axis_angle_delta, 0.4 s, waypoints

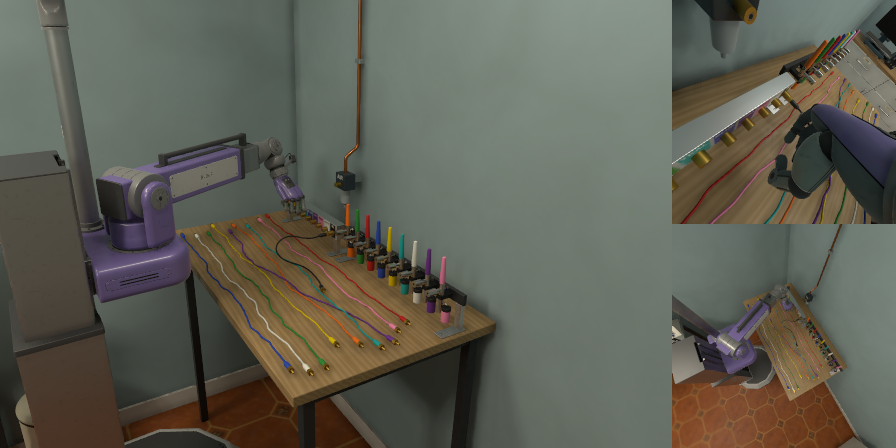R 581 177 118, 5 19 -98, 22 -96 -17, 6, tips 17 30 104, 18 66 105, 6 36 86, -9 31 79, -18 32 70. Base. Camera -190 -1332 742, 49 79 -36, 85 -53 0

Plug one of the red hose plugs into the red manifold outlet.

position: -1.2 14.5 -0.8; rotation: -0.15 0.06 0.99 28.3; gripper: 0.6; thumb: 0.0 0.0 0.0; index: 0.0 0.0 0.0; middle: 0.0 0.0 0.0; ring: 0.0 0.0 -0.1; little: 0.0 0.0 0.1
base: 0.0 0.0 0.0
